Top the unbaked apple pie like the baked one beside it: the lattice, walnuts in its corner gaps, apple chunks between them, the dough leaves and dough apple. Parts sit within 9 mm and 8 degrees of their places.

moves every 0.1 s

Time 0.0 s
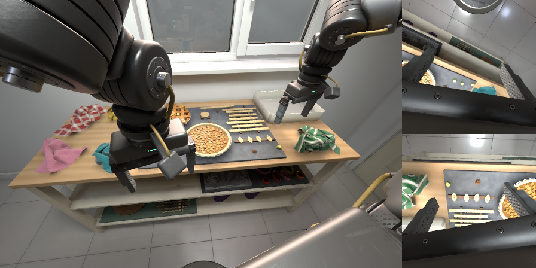C543 R579580356500600500406500466110e611490304 L480571293500600499406500466110e422481271 E480543

hold
R500498500 L500498500
R500493500e500493500 L500493500e500493500
R500486500e500486500 L500487500e500486500
R500480500e500481500 L500481499e500481500
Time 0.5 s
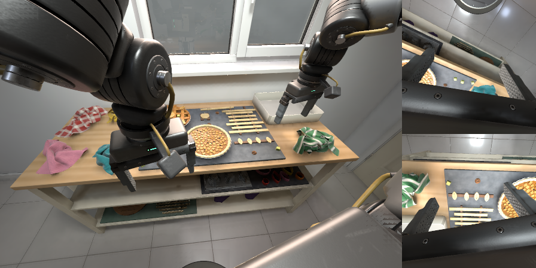C543 R579580356500600500406500466110e611491304 L480571293500600499406500466110e422481271 E480543

R500476499e499478499 L500476499e499478498
R500474499e499476498 L500473500e499477497
R500476500e499478499 L499476500e500478499
R499478500e500479500 L499479500e500479500
R499480500e500479501 L500480500e500479500
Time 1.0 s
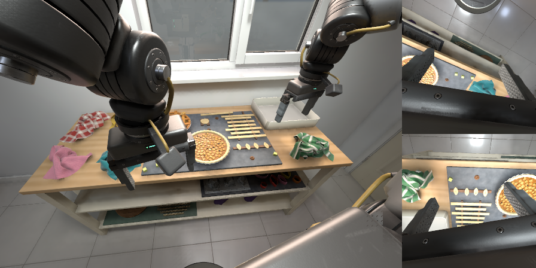C543 R579578356500600500406500466110e610490303 L480569293500600499406500466110e422481270 E480543

R500479500e500479500 L500479500e500479500
R500480500e500480500 L500480499e500480501
R500480499e500480500 L500480499e500480501
R500480499e500480501 L500480500e500480501
R500479500e500479500 L500479500e500479500
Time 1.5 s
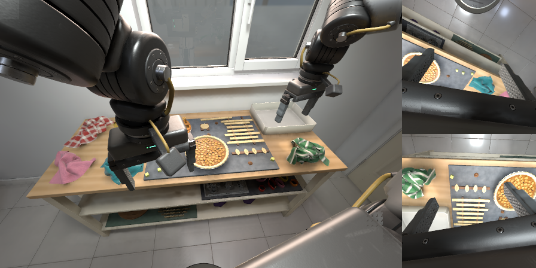C543 R580578356500600500406500466110e610490303 L480569293500600499406500466110e422481270 E480543

R500479500e500479500 L500480500e500479500
R500479500e500479500 L499480500e500479500
R500480500e500480501 L499480500e500479501
R499483500e501481502 L500482500e500480502
R499488500e501485503 L500488500e501485504
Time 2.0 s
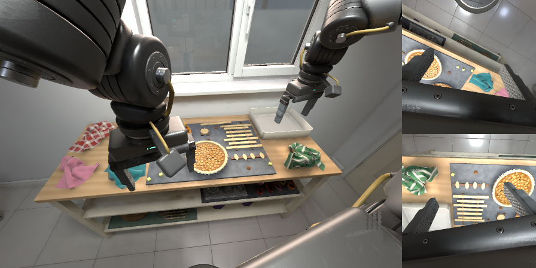C543 R579579356500600500406500466110e611490304 L480570293500600499406500466110e422481270 E480543

R500495500
L500499500
hold
hold
hold
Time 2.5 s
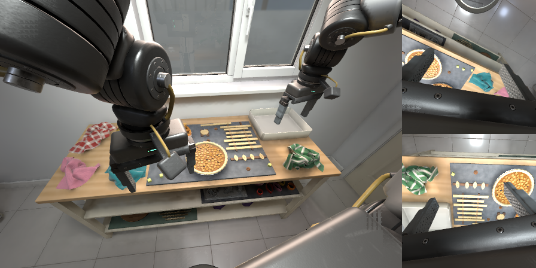C543 R579580356500600500406500466110e611490304 L480571293500600499406500466110e422481271 E480543

hold
R502499500
R506499500501500500500
R511499500502500500500
R518498500502500500500
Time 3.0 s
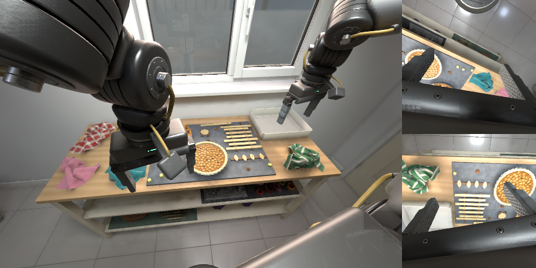C543 R583580356500600502406501466110e613490302 L480571293501600499406500466110e422481271 E480543

R524498499503500499500e511500487
R530498498504500499500e513500483
R534499496504500499500e517502480
R538501495504500499500e521506478
R542503493504500499500e522508477
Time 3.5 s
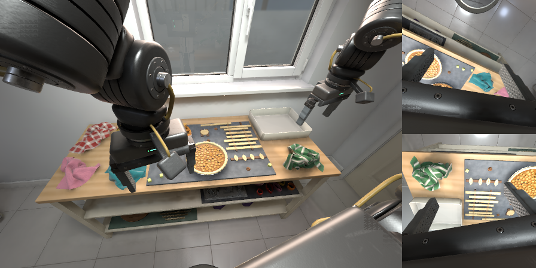C543 R600580354501600508406504466110e621492293 L480571293501600499406500466110e422481271 E480543

R544507489504499499500e524512475
R545511486503498499500
R544516484503498499500
R542520482502497499500
R538526480501495499500e525525476
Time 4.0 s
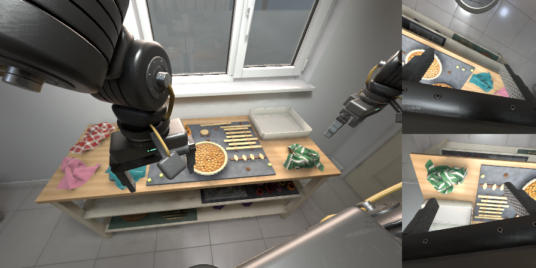C543 R623588346501599514408507462110e634501279 L480571293501600499406500466110e422481271 E480543

R533531479500494500500e525530478
R528536479500493500500e523533481
R522539479499491500500e521535484
R515542480498489500500e519538488
R509544482498487500500e516538492
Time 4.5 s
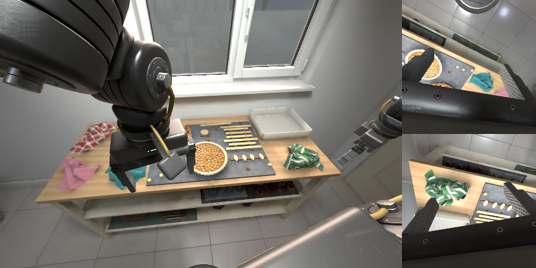C543 R635608335498599512415505447110e646519270 L480571293501600499406500466110e422481271 E480543

R503544484497485500500e513537496
R497542487497484500500e511537499
R493540489497484500500e508536504
R490538492497483500500e506532506
R488535494497482499500e504531509
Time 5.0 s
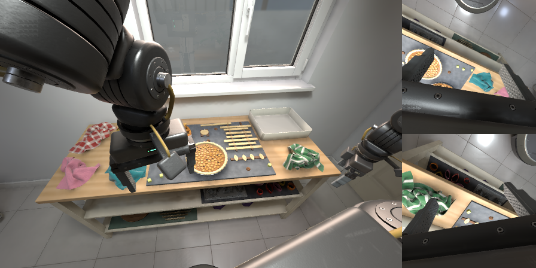C543 R633630329495600506435501424110e651537270 L480571293500600499406500466110e422481271 E480543

R487531496498481499500e502529510
R487527498498481499500e501523511
R488523499498482498500e500519512
R488519500499483498500e498516513
R489516501499484498500e498514513
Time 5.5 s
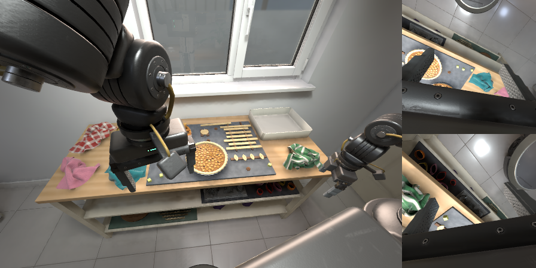C543 R626643329496600502463500407110e651549276 L480571293500600499406500466110e422481271 E480543

R491513502499486498500e498511513
R493511503499488498500e497508512
R494508502500490498500e498507509
R496505502500492498500e498506506 Le500500499
R497503502500494499500
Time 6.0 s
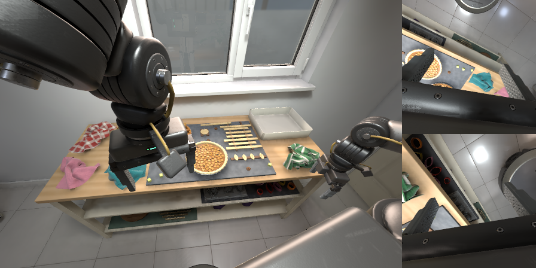C543 R623647330500600500482500402110e650554281 L480570293500600499406500466110e422481270 E480543

R498502501500496499500
hold
hold
hold
B504500502
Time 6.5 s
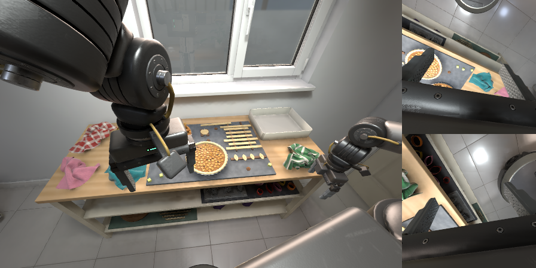C543 R623647330500600500485500401110e650554282 L480570293500600499406500466110e422480271 E480543

B513500507
B526500515
B539501522
B549501528
R497501505 B556502531
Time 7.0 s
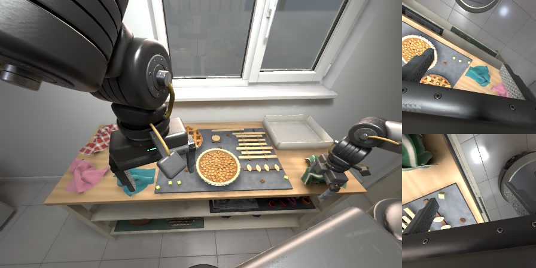C543 R623648330500600500484500401110e651554278 L480570293500600499406500466110e423480269 E480543

B561502534
R499499499 L499499498 B563502535
B561502532
B557502531
B550501528
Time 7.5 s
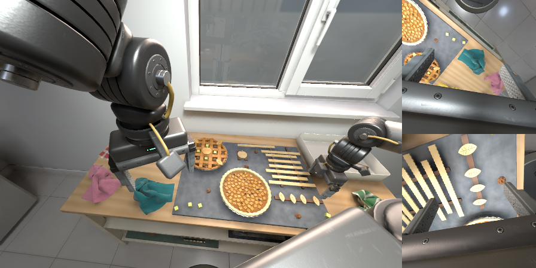C543 R623648330500600500484500401110e652554278 L480570292501600499406500466110e423480268 E480543

B540501522
B530501517
R502499496 B516500509
hold
hold
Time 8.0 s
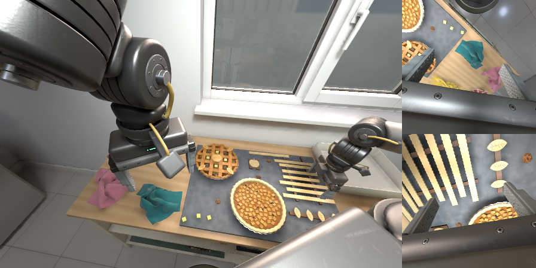C543 R623648330500600500484500401110e650554282 L480570292501600499406500466110e422480270 E480543

hold
hold
hold
E501501
E507511
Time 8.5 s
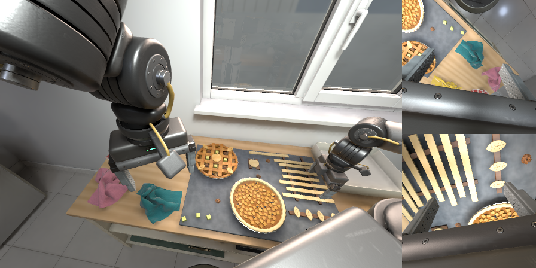C543 R623648330500600500484500401110e650554281 L480570293501600499406500466110e422480270 E480543

E515525
E519532
E515525
hold
hold
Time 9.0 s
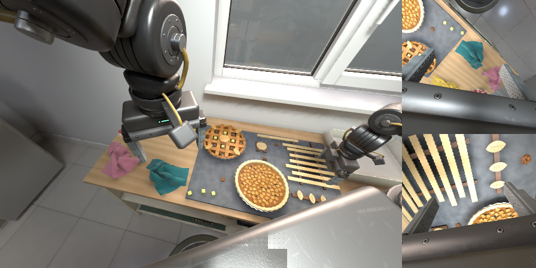C550 R630645322500600500477500403110e653551273 L485568295500600499404500473110e425478278 E484550

hold
hold
R501500499
L500500500
R500500499500500500460 L499500501
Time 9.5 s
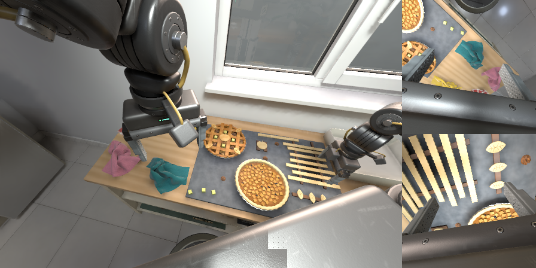C550 R630645322500600500477500403110e654551272 L485568296500600499404500473110e425478278 E484550

R498503499500500500460 L495500503500498500500
R497507499500500500460 L488500506501496500500
R497515499500500500460 L477500512501492500500
R498523499500500500460 L466500517500489500500
R498530499500500500460 L456499520500485500500
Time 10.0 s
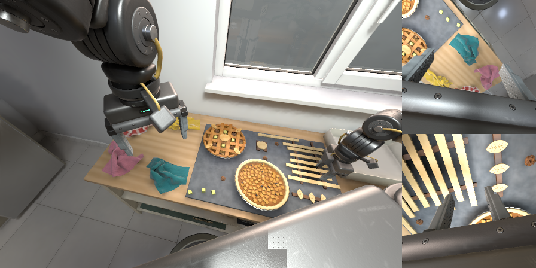C550 R629653322500600500477500403044e653552275 L474568301501600500408500460110e418479278 E484550

R498533499 L448499520500483500500
R499528499 L444500517500482500500
R500521499 L442500514500482501500e462505486
R499513500 L442500510500481501500e463504482
R500508500 L442499506501481501500
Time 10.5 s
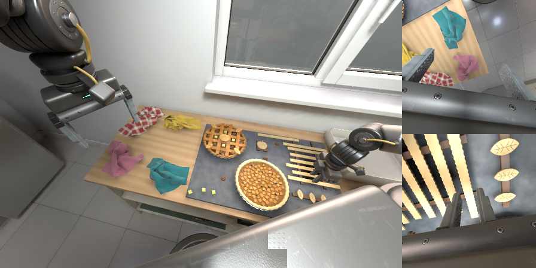C550 R629665321500600500477500403026e651554281 L444568309501600500426500432110e397482271 E484550

L442500502501482501500
L442500498500483500500
L449500496500485500500
R499499500 L459499494500487501500
L473499495500491501500
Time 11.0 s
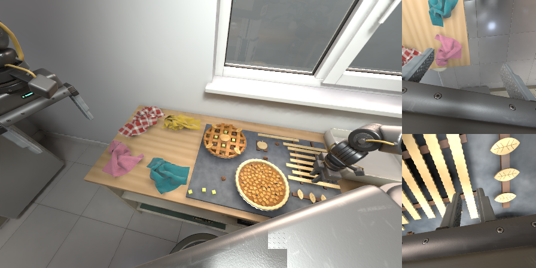C550 R629665322500600500477500403026e652555282 L419568308501600500448500415110e380487261 E484550

L485499497500495501500e493500490
R501501500 Le499498495
L499500500500499500500
hold
hold
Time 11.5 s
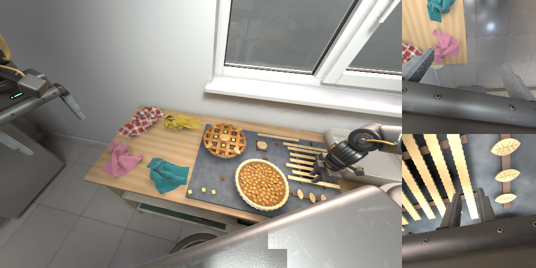C550 R629665322500600500477500403026e651555282 L416568308500600500451500413110e377487258 E484550

hold
R501500500
R505501500
R510503499
R514511499
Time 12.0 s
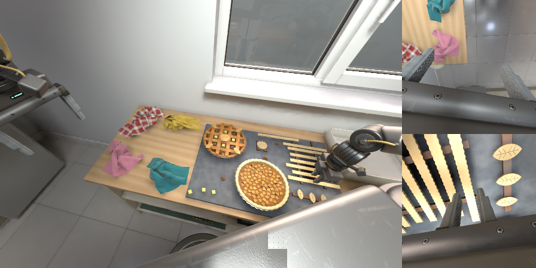C550 R632666321500600500477500403026e651554281 L416568308500600500451500413110e378487258 E484550

R515519499
R510521500
R504518499
R501513500
R500509500500500500497
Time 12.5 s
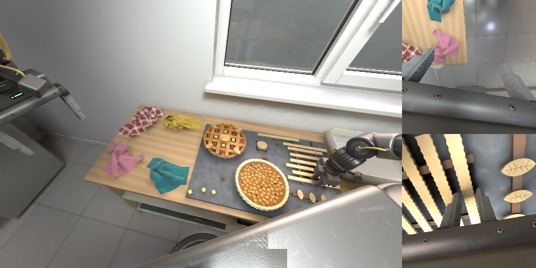C550 R636676321500600500477500403026e650557285 L416568308500600500451500413110e378487258 E484550

R500505500
R499503500
hold
hold
R500499500500500500497
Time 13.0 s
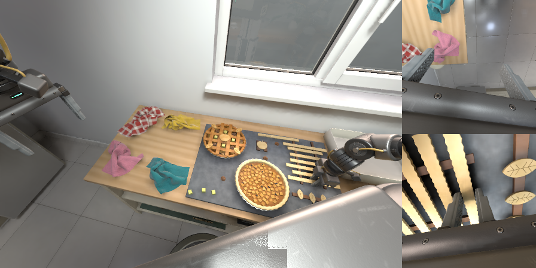C550 R635677321500600500477500403020e649558286 L416568308500600500451500413110e378487258 E484550

hold
R500500500500500500497
hold
R500499499
R500497499500500500497
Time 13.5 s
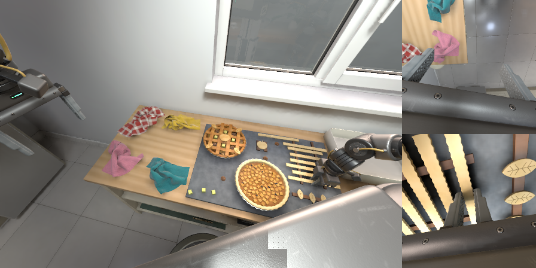C550 R636676321500600500477500403017e649558286 L416568308500600500451500413110e378487258 E484550

R500494500
R500486500
R500478500
R500478500500500500497
R500483500
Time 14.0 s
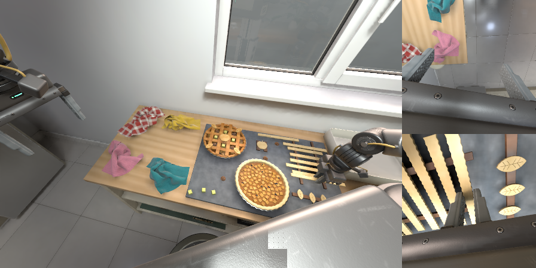C550 R636668321500600500477500403016e651555282 L416568308500600500451500413110e378487258 E484550

R500491500
hold
hold
hold
R499495500
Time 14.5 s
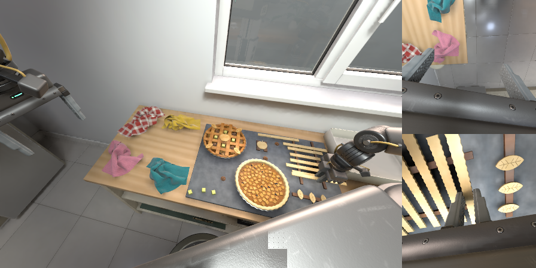C550 R636667321500600500477500403016e651554280 L416568308500600500451500413110e378487258 E484550

R495491500
R485488501
R474487501
R460490503
R449494504
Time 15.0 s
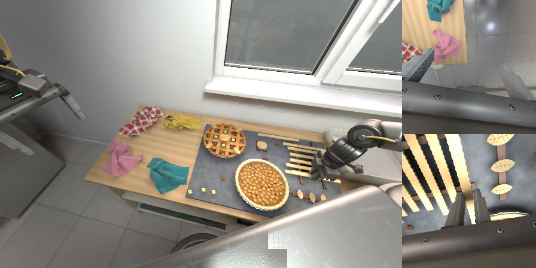C550 R622661322500600500477500403016e651554282 L416568308500600500451500413110e378487258 E484550

R443498504
R442499503e483509539
R440500503
R442500504
R442502503
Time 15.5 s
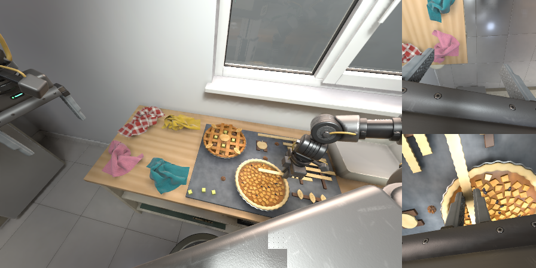C550 R592661324500600500477500403016e641559302 L416568308500600500451500413110e378487258 E484550

R444503504
R452508503
R463513502
R479515501
R492514500e489507508
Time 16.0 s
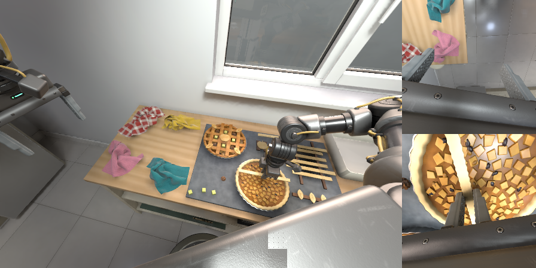C550 R573667325500600500477500403016e626567319 L416568308500600500451500413110e378487258 E484550

R499511499
R501508500
R500505500
R499503500500500500510
hold
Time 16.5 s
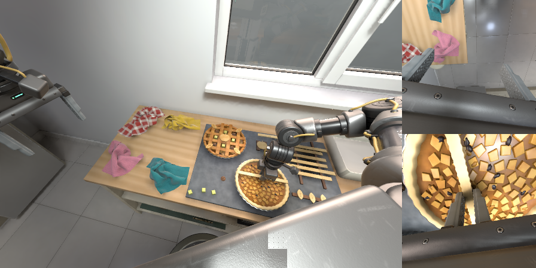C550 R573670326500600500477500403017e625569320 L416568308500600500451500413110e378487258 E484550

hold
hold
hold
R501500500
hold
hold
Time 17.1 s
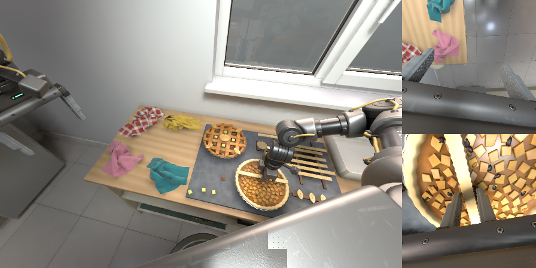C550 R573670326500600500477500403026e625569320 L416568308500600500451500413110e378487258 E484550

hold
R500495500
R501490500
R507483500
R517479501
R534483503
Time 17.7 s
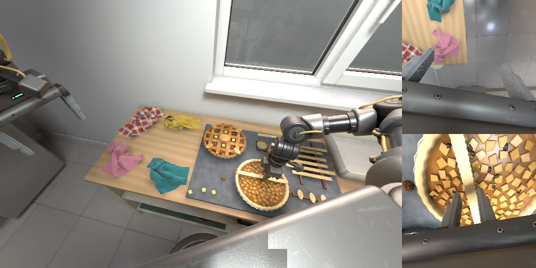C550 R576664326500600500477500403026e629565317 L416568308500600500451500413110e378487258 E484550

R549489504
R557495505
R560498505
R561500505
R560500505
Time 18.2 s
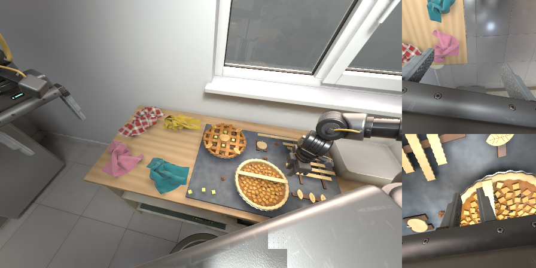C550 R605661328500600499477499403026e644558297 L416568308500600500451500413110e377487258 E484550

R557501506
R552503505
R541506504
R530508502
R516508501
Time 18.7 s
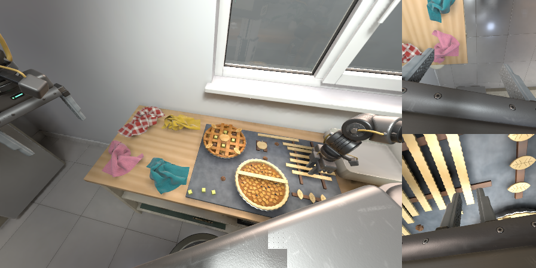C550 R629663330500600500477499403026e649556287 L416568308500600500451500413110e377487258 E484550

R507507501
R501504501
hold
hold
hold
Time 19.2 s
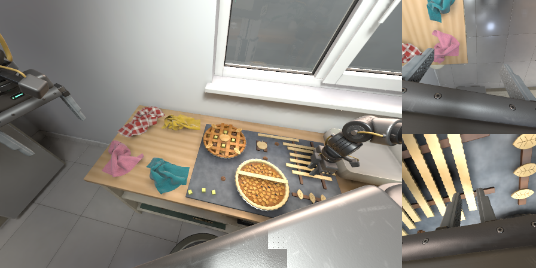C550 R631665330500600500477500403026e649556287 L416568308500600500451500413110e378487258 E484550

R505500499
R511503499
R516512498
R516520498
R511522500
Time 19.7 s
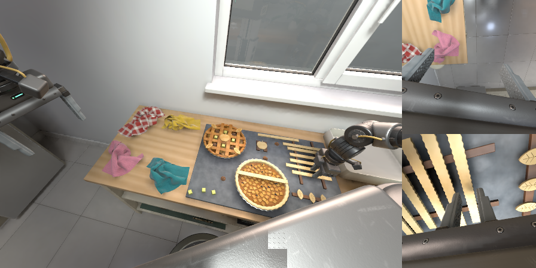C550 R637671330500600500477500403026e649557288 L416568308500600500451500413110e378487258 E484550

R504518500
R501513499
R500509499501500500497
R500505500
R500503500
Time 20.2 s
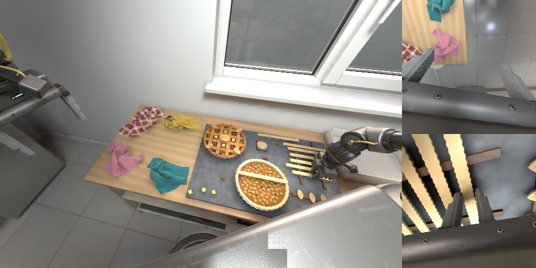C550 R638677330500600500477500403023e647560291 L416568308500600500451500413110e378487258 E484550

hold
hold
R499500500500500500497
hold
R500499500500500500497
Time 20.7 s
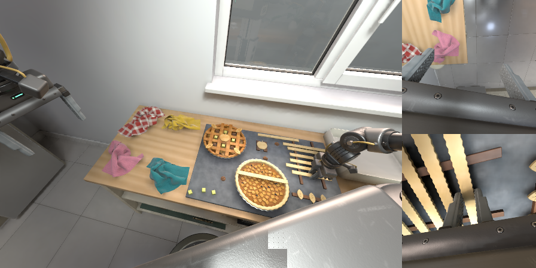C550 R638677330500600500477500403019e647560291 L416568308500600500451500413110e378487258 E484550

hold
R500499500
R500498500500500500497
R500494500
R500485500
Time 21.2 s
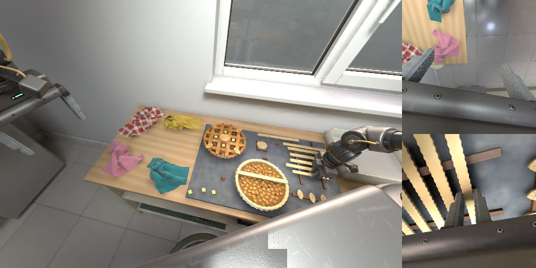C550 R638675330500600500477500403017e647560290 L416568308500600500451500413110e378487258 E484550

R500478499
R500478499500500499497
R499483500
R500491500
hold
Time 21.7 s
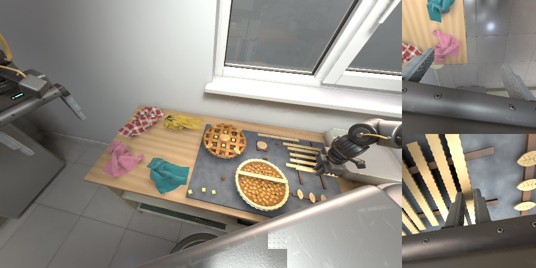C550 R638667330501600501477501403016e650556286 L416568308500600500451500413110e378487258 E484550

hold
hold
R498495500
R495491500
R486488501
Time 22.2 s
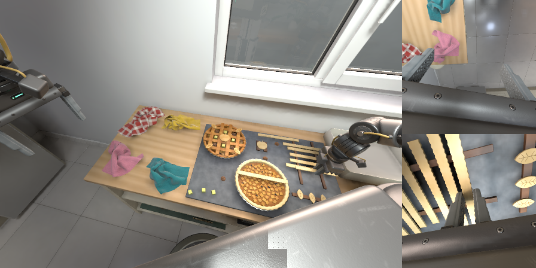C550 R636665330500600500477501403016e650556285 L416568308500600500451500413110e378487258 E484550

R474487503
R461490506
R450494507499500501500
R444498508
R442499508
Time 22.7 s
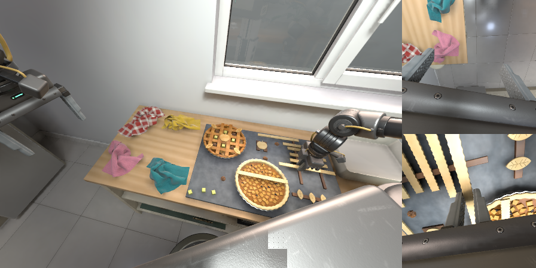C550 R613661333500600500477500403016e646558293 L416568308500600500451500413110e378487258 E484550

R442500508
R441500507500500500500e476511538
R442501507e471511540
R444503508e469511539
R453508506
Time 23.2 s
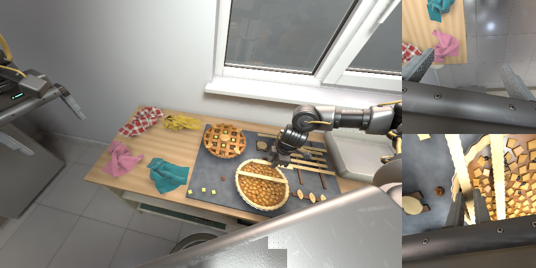C550 R583662338500600500477500403016e633564313 L416568308500600500451500413110e378487258 E484550

R464513504
R480515503
R493515501
R500511500
R501508499
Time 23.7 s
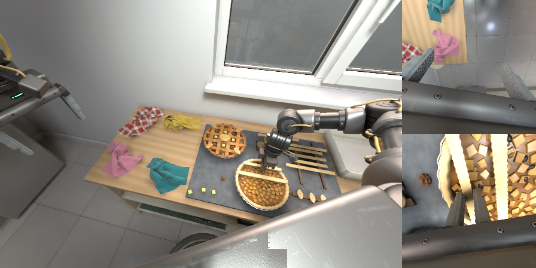C550 R576669339500600500477500403016e625569320 L416568308500600500451500413110e377487258 E484550

R500505500
R499503500500500500510
hold
R500500500
hold
